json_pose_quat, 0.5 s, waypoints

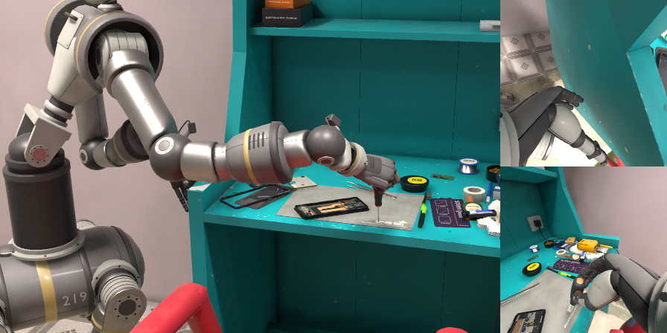R 601 -650 859, 40 57 -72, 82 -58 0, 14, tips 12 25 104, 20 52 106, 5 51 105, -8 36 47, -18 35 43. L 356 -233 727, -15 -90 -41, -48 -30 83, 81, tips 13 10 103, 18 -89 104, 3 -89 105, -11 -90 102, -24 -88 86. Camera -230 -1834 1407, 39 86 -34, 90 -43 -3
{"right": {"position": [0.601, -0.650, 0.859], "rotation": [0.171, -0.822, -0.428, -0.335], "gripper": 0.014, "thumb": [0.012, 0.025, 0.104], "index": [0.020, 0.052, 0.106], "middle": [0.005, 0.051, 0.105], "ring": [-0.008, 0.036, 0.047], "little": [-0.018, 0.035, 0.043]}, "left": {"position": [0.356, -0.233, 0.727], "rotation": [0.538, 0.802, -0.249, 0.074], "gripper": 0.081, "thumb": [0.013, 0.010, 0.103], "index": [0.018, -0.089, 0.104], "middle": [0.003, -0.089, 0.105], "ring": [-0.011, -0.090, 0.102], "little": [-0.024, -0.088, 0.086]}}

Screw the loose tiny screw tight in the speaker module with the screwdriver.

{"right": {"position": [0.601, -0.648, 0.858], "rotation": [0.100, -0.867, -0.449, -0.192], "gripper": 0.000, "thumb": [0.014, 0.038, 0.100], "index": [0.018, 0.042, 0.103], "middle": [0.005, 0.046, 0.103]}}
